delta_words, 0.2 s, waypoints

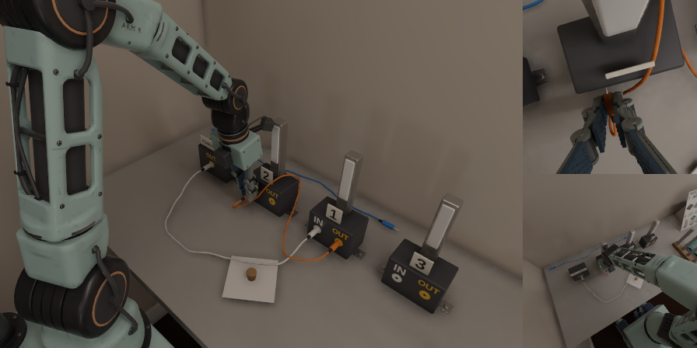R -28 586 678, 13 98 14, 73 0 -68, 10. Camera 643, 1 62 79, 100 -1 0

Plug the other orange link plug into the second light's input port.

R right 6 away 6 tipaway 0 close 5
